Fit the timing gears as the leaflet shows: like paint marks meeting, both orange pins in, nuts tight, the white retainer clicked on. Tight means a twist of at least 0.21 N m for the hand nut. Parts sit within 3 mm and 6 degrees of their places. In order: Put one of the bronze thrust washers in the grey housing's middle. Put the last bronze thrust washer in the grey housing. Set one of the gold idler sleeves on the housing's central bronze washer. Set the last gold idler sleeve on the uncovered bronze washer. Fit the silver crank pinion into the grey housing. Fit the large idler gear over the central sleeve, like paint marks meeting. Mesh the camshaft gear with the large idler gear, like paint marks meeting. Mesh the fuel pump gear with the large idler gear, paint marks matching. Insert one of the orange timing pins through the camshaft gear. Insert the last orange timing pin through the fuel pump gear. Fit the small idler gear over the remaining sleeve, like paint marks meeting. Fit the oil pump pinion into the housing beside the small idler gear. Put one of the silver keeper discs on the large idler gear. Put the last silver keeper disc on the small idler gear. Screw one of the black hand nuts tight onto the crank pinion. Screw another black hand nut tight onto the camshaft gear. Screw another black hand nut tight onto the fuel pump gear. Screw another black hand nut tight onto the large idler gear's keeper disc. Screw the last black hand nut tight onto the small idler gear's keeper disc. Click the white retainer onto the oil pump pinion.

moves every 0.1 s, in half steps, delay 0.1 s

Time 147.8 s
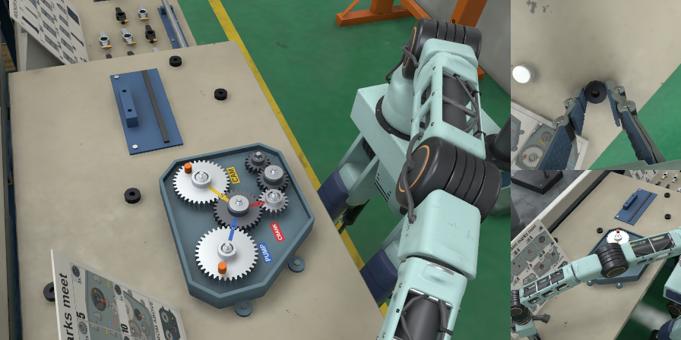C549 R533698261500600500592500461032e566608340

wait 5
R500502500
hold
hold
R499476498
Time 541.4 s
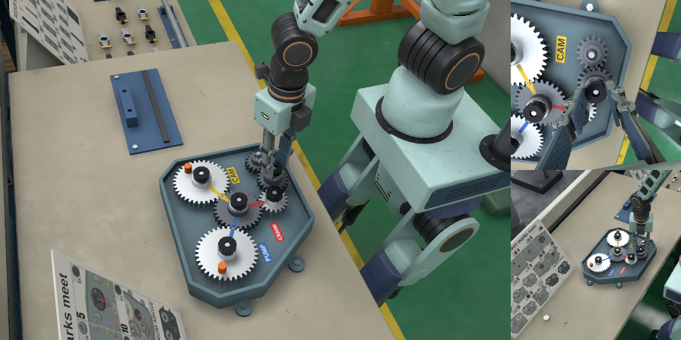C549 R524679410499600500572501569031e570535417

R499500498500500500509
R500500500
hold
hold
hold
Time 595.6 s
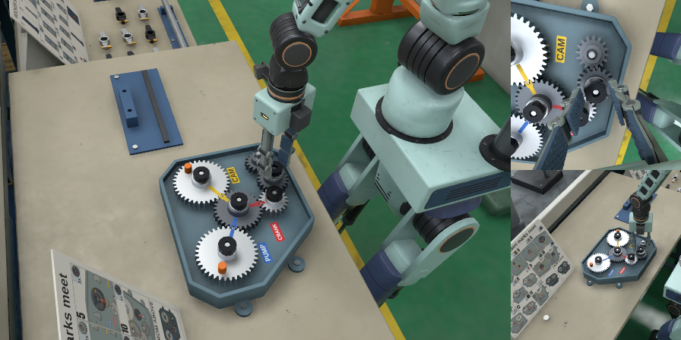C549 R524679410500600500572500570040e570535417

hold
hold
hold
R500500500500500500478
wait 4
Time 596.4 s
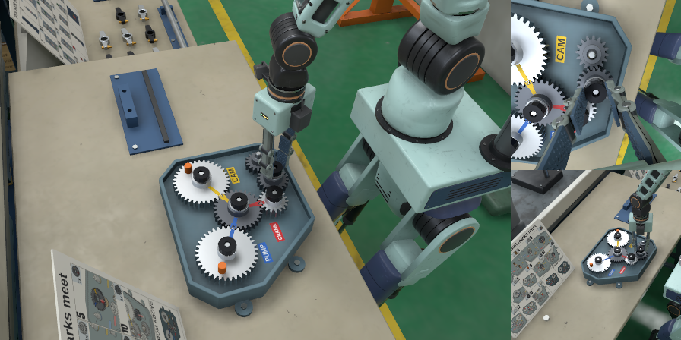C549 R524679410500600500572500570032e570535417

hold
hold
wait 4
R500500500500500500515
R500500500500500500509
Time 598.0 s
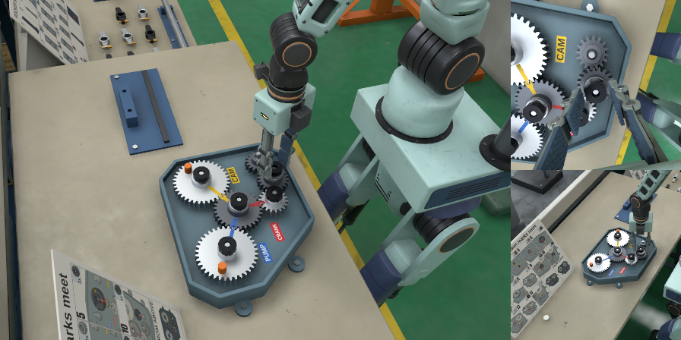C549 R524679410500600500572500570040e570535417

R500500500
hold
hold
hold
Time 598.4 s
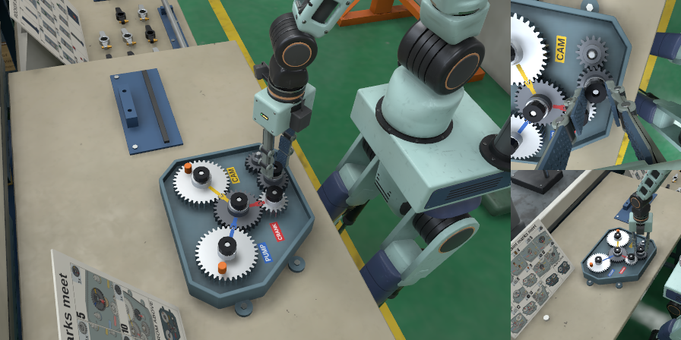C549 R524679410500600500572500570032e570535417

hold
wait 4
R500500500500500503514
R500500500500500503509
R500500500500500500500
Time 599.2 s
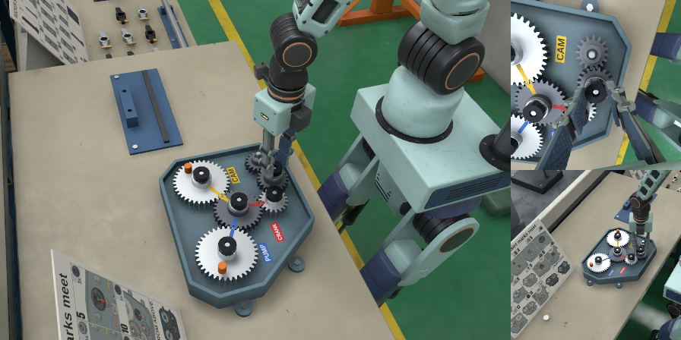C549 R524679410499600500572501570034e570535417

hold
hold
hold
hold
hold
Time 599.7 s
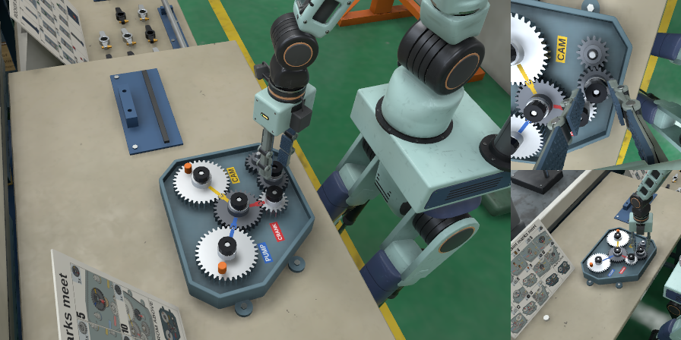C549 R524679410499600500572501570040e570535417

R500500500500500500478
hold
hold
hold
hold
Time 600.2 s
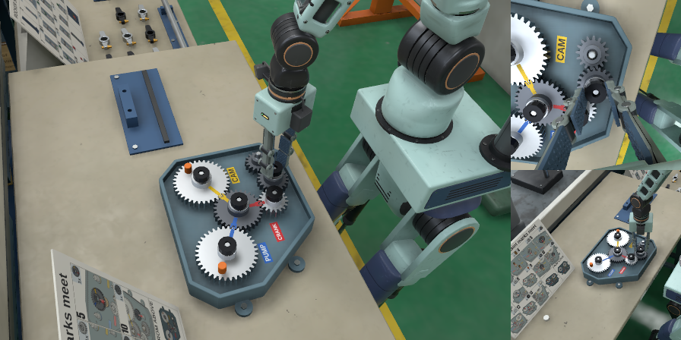C549 R524679410499600500572500570032e570535417

hold
hold
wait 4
R499500498500500500514
R499500498500500500509
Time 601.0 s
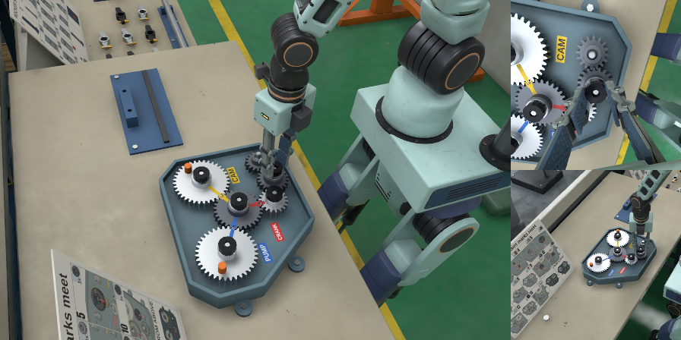C549 R524679410499600500572500570031e570535417

R500500500
hold
hold
hold
hold
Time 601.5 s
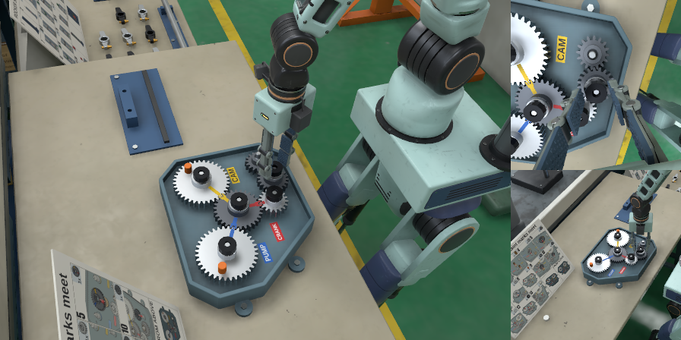C549 R524679410499600500572500570040e570535417

hold
R500500500500500500478
hold
hold
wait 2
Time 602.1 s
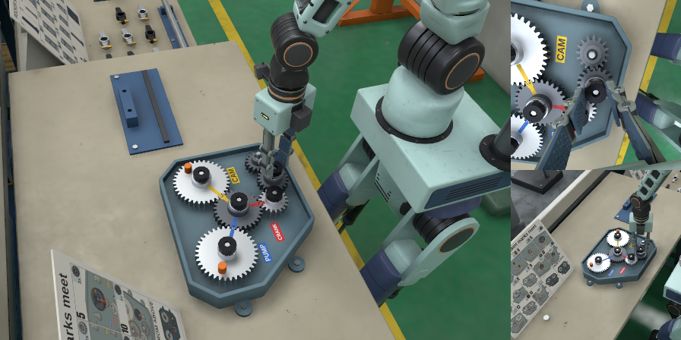C549 R524679410499600500572500570032e570535417

hold
hold
hold
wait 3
R499500498500502500514
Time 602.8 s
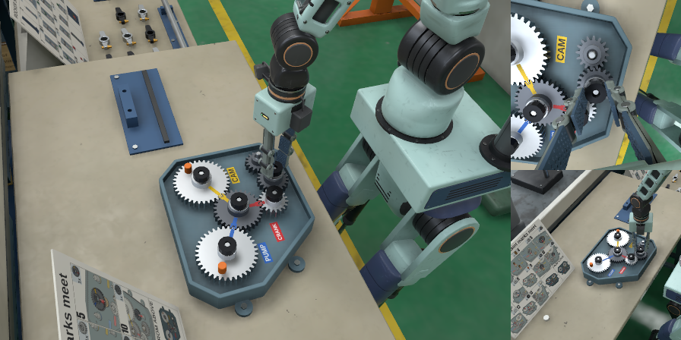C549 R524679410499600500571500570031e570535417

R499500498500502500509
R500500500500500500500
hold
hold
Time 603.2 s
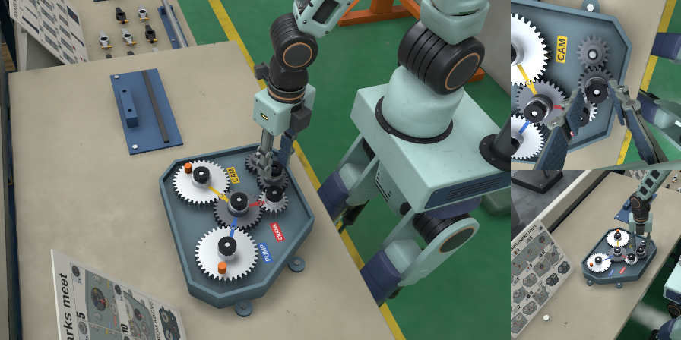C549 R523679410499600500572500570040e570535417

hold
hold
hold
R500500500500500500478
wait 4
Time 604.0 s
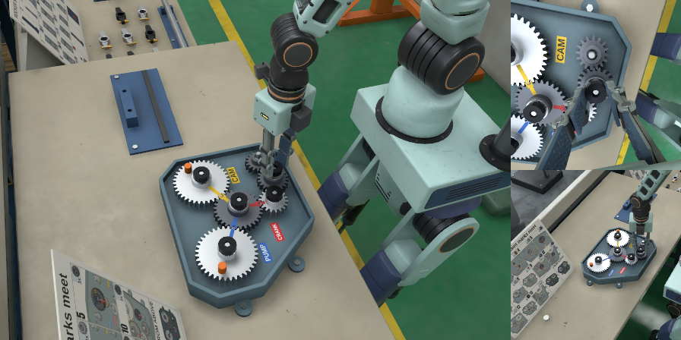C549 R524679410499600500572500570032e570535417

hold
hold
hold
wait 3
R499500498500500500515
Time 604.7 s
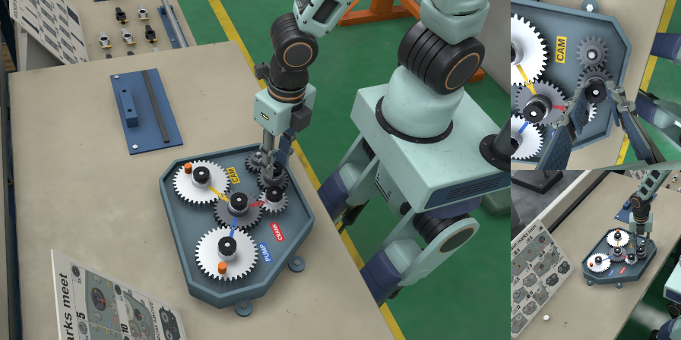C549 R524679410499600500572500570031e570535417

R499500498500500500509
hold
hold
hold
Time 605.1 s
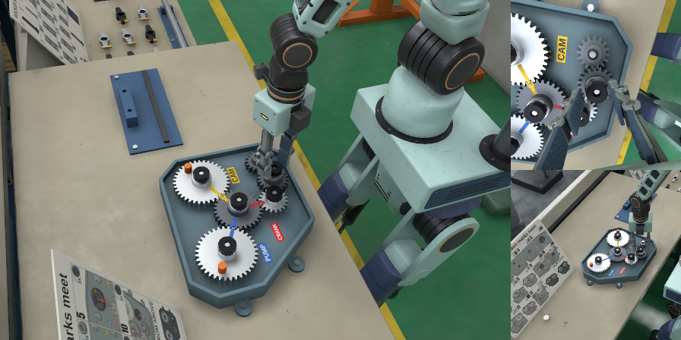C549 R523679410499600500572500570040e570535417

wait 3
R501500502500500500478
hold
R500500500
hold
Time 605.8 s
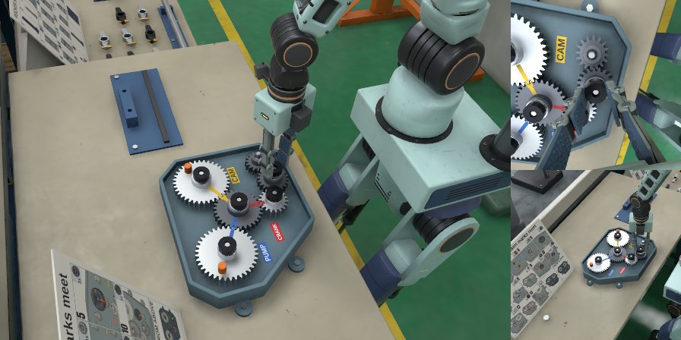C549 R524679410499600500572500570032e570535417

hold
hold
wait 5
R500500500500500500514
R500500500500500500509
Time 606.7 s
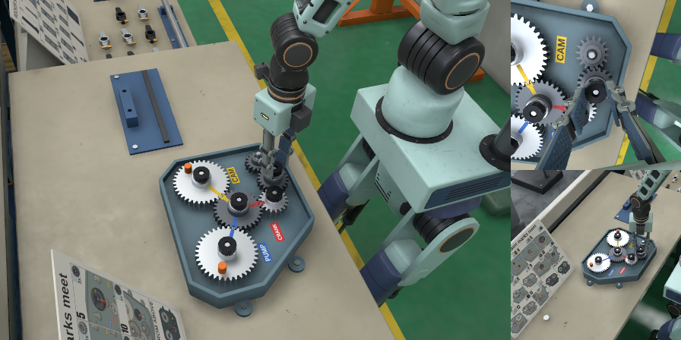C549 R524679410500600500572500570031e570535417

hold
R500500500
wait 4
R500500500500500500478
hold
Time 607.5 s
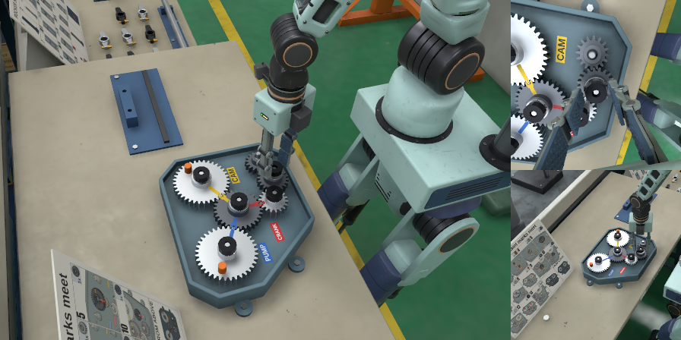C549 R524679410500600500572500570040e570535417

hold
hold
hold
hold
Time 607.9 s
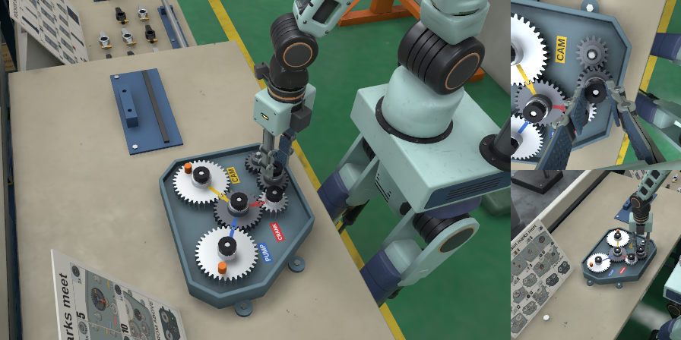C549 R524679410500600500572500570032e570535417

hold
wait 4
R500500500500500500514
R499500498500500500509
hold
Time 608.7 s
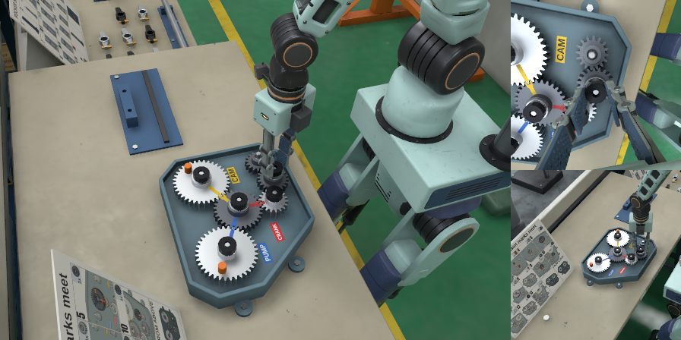C549 R524679410500600500572500570035e570535417

hold
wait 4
R501500502500500500478
hold
R500500500
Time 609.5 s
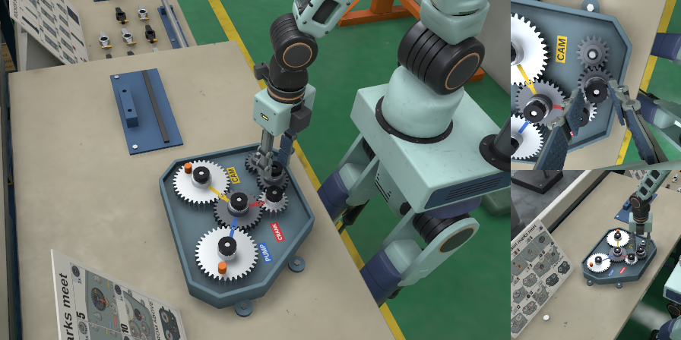C549 R524679410500600500572500570039e570535417

hold
hold
hold
hold
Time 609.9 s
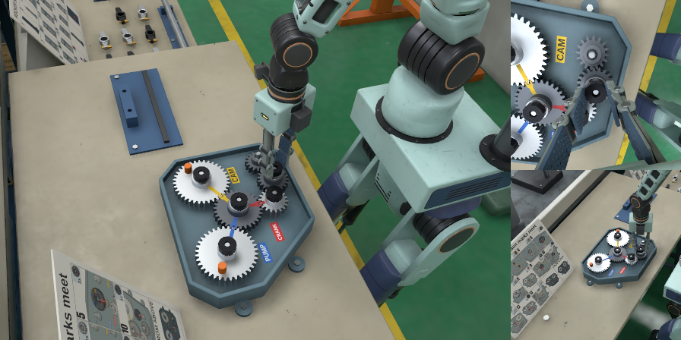C549 R524679410500600500572500570031e570535417

hold
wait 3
R500500500500500500515
R500500500500500500509
hold
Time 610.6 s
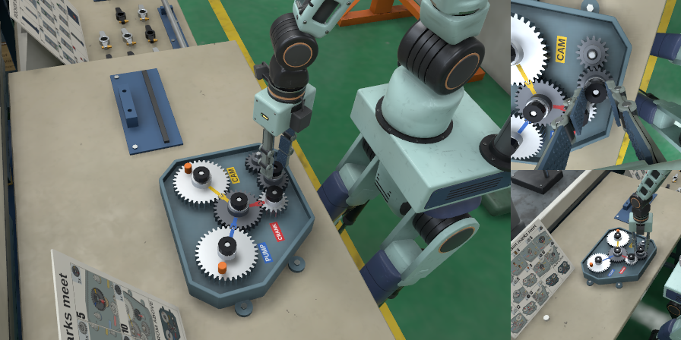C549 R524679410500600500572500570037e570535417

R500500500
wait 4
R500500500500500500478
hold
hold
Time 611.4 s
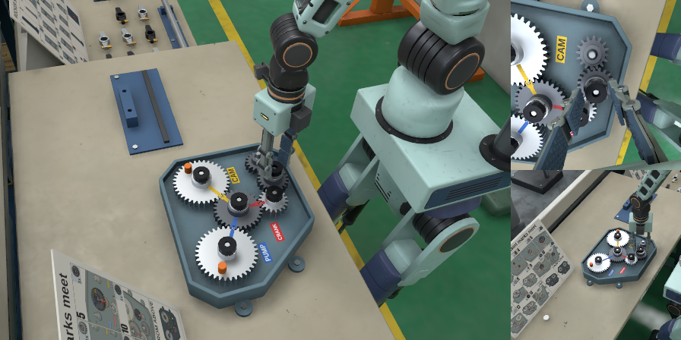C549 R524679410500600500572500570040e570535417

hold
hold
hold
hold
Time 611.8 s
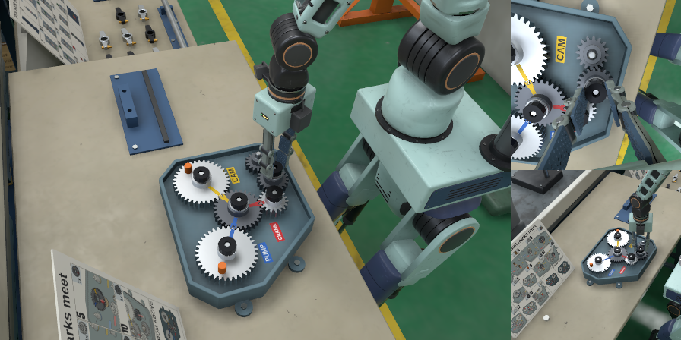C549 R524679410500600500572500570031e570535417

hold
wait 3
R500500500498500501515
R500500500498500501509
hold
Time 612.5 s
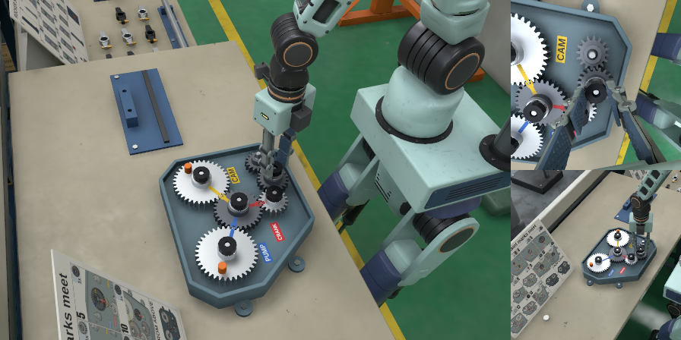C549 R524679410499600500572501570037e570535417

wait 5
R500500500500500500478
hold
hold
hold
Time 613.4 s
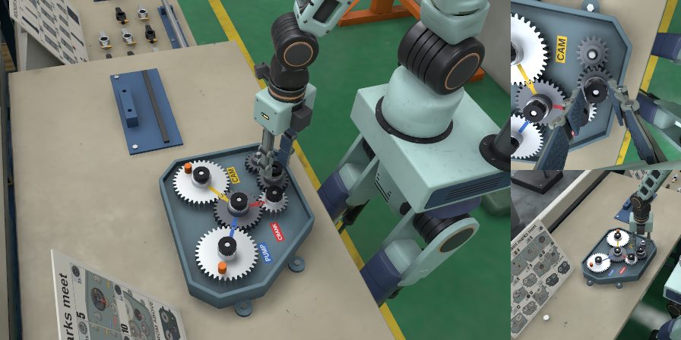C549 R524679410499600500572501570034e570534417

hold
hold
hold
hold
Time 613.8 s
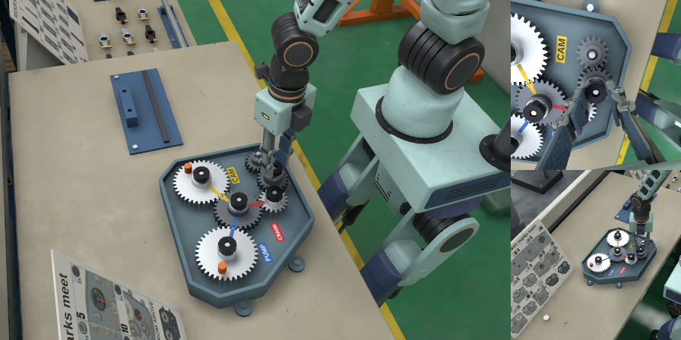C549 R524679410499600500572501570031e570534417

hold
hold
hold
R499500498500500500514
R499500498500500500509
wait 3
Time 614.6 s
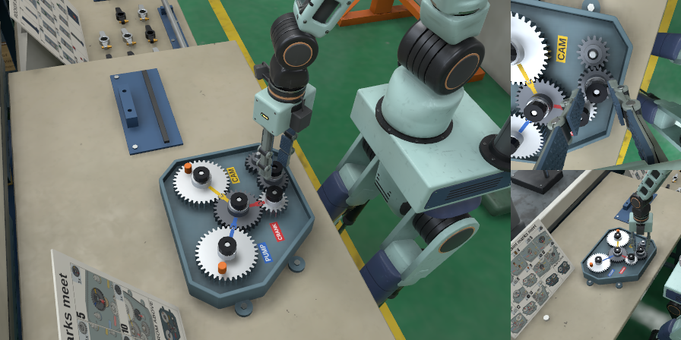C549 R524679410499600500572501570040e570535417

hold
hold
hold
R500500500500500500478
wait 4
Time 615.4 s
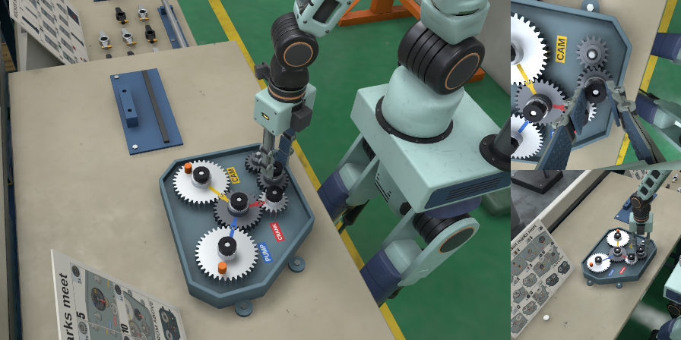C549 R524679410499600500572501570032e570535417

hold
hold
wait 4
R499500498500502500515
R499500498500502500509
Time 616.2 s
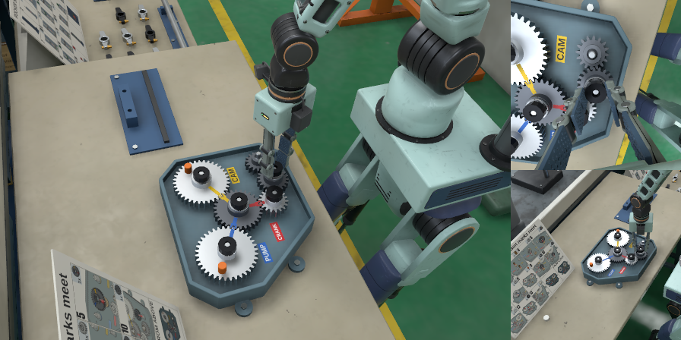C549 R524679410499600500572501570031e570535417

R499500498500500500500
hold
R501500502
hold
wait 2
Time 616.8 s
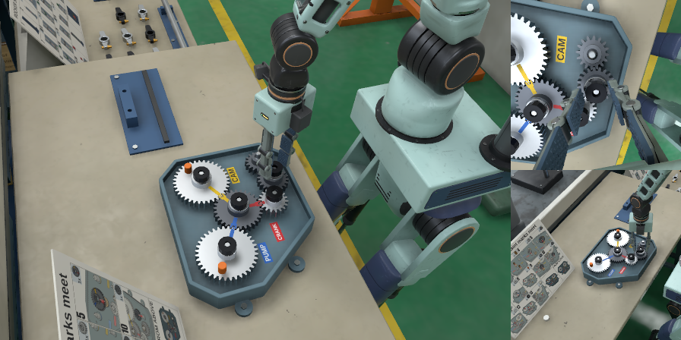C549 R524679410499600500572501570040e570535417

R500500500500500500478
hold
hold
hold
hold
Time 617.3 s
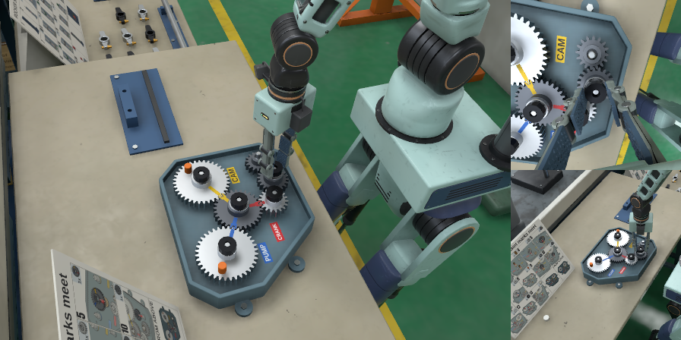C549 R524679410499600500572500570032e570535417

hold
hold
hold
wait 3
R499500498500500500514
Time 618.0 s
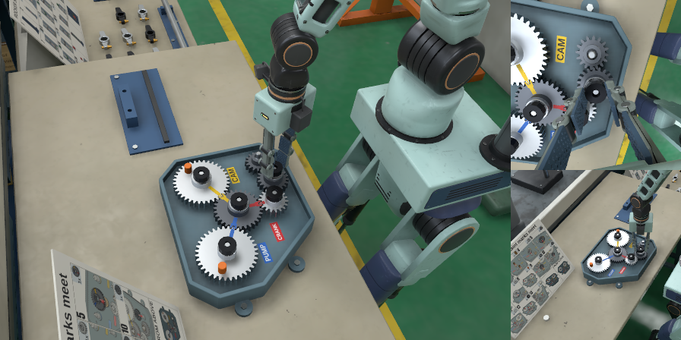C549 R524679410499600500572500570031e570535417

R499500498500500500509
R500500500
hold
hold
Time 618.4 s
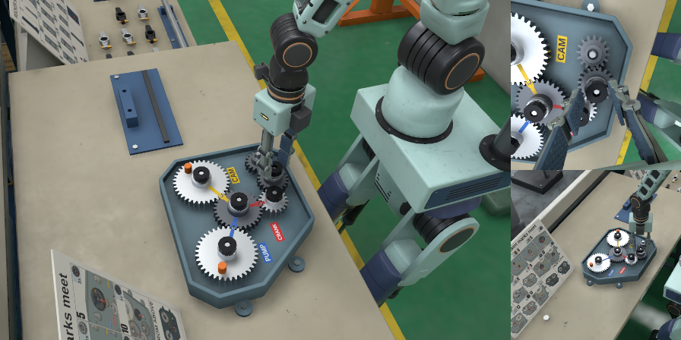C549 R524679410499600500572500570040e570535417

hold
hold
hold
R500500500500500500478
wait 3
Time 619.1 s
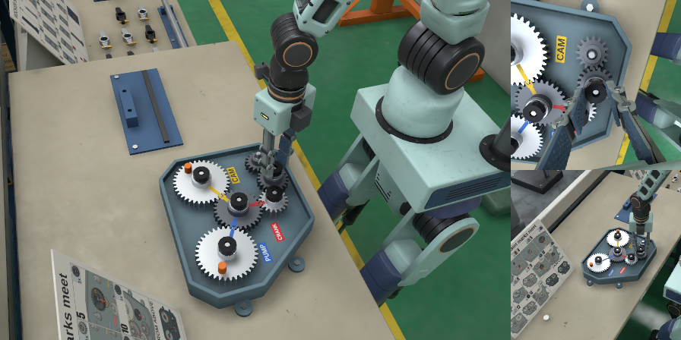C549 R524679410500600500572500570032e570535417

hold
hold
hold
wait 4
R499500498500500500515
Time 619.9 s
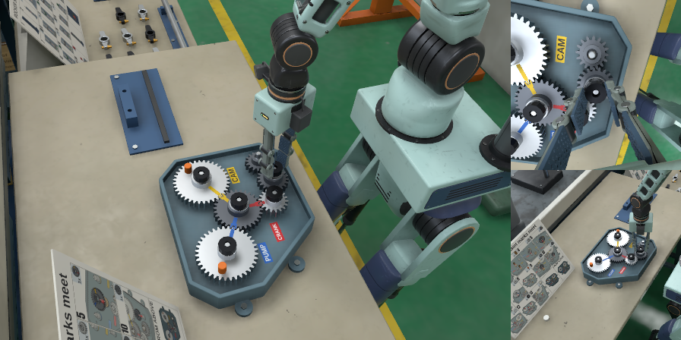C549 R524679410500600500572500570031e570535417

R499500498500500500509
hold
hold
R501500502
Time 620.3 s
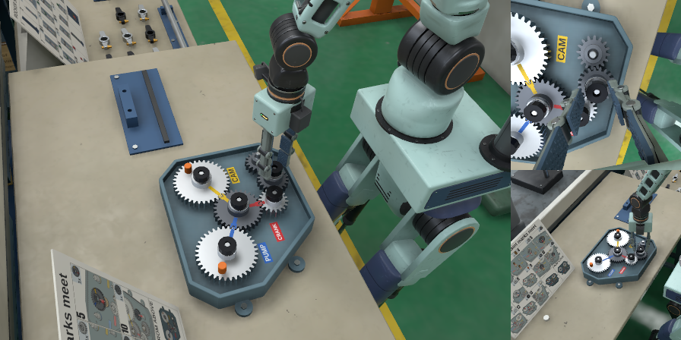C549 R523679410500600500572500570040e570535417

hold
hold
hold
R500500500500500500478
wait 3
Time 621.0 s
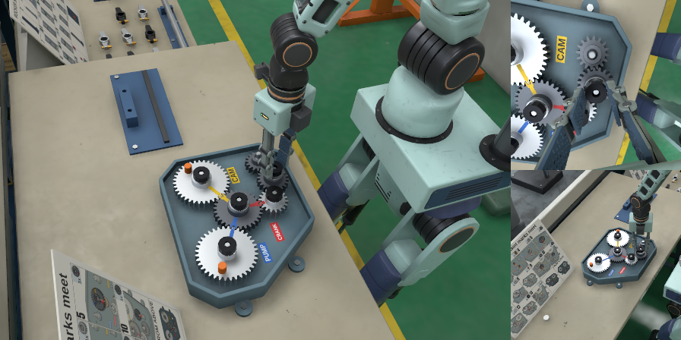C549 R524679410500600500572500570032e570535417

hold
hold
hold
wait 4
R499500498500500500514
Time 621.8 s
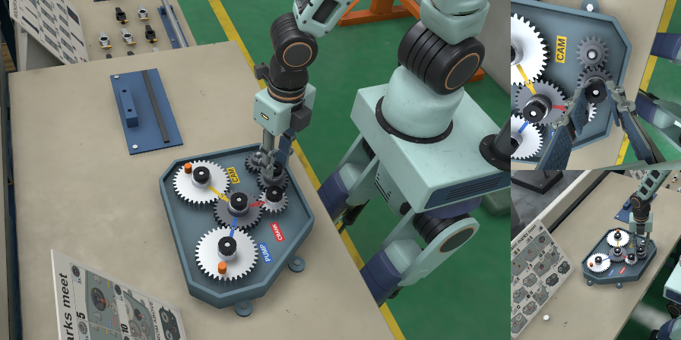C549 R524679410500600500572500570031e570535417

R499500498500500500509
hold
hold
hold
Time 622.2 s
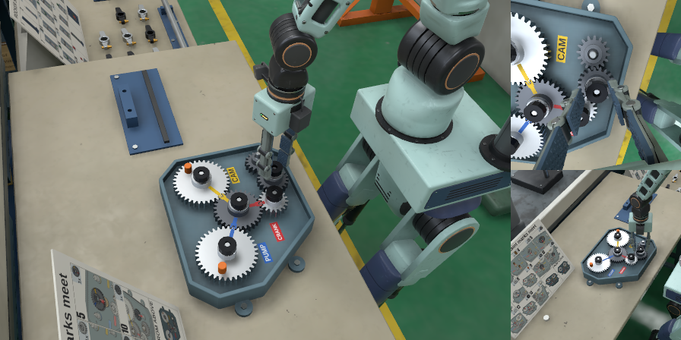C549 R523679410500600500572500570040e570535417

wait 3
R501500502500500500478
hold
R500500500
hold
